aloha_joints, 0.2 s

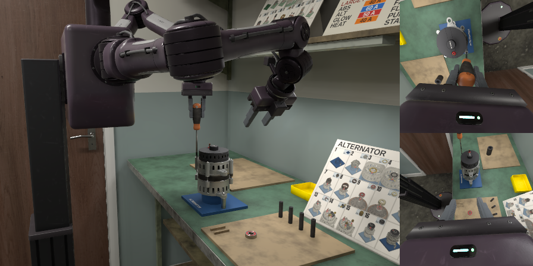R joints 93 81 -83 105 -77 43 33, 432 -270 366, 0 71 -71, 100 0 0, 50. L joints 141 26 -129 119 -57 33 -108, 416 112 344, 0 0 -100, -97 24 0, 33. Torso joints 888. Base. Camera -87 -1055 494, 40 90 -17, 91 -40 0
[2.462, 0.456, -2.259, 2.072, -0.999, 0.576, -1.883, 0.30, 1.627, 1.422, -1.444, 1.832, -1.348, 0.755, 0.568, 0.45, 0.888, 0.000, 0.000, 0.000]

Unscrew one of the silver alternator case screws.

[2.430, 0.469, -2.237, 2.070, -1.026, 0.556, -1.691, 0.21, 1.627, 1.420, -1.444, 1.831, -1.348, 0.755, 0.568, 0.45, 0.888, 0.000, 0.000, 0.000]
